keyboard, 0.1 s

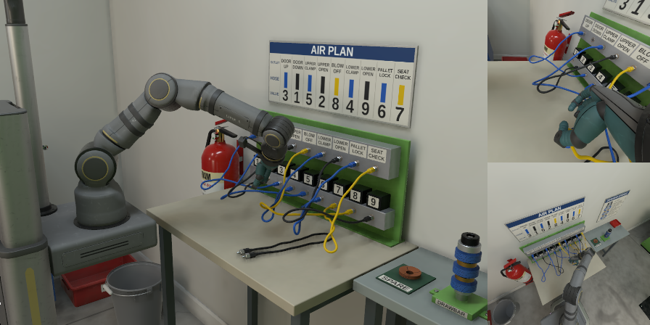R 33 432 1230, -38 92 0, 30 12 95, 13, tips 14 21 90, 14 57 92, 5 37 62. Base. Camera 1426, 0 28 96, 100 0 0

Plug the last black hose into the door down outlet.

> a1 f11 s14 i1 q7 x1
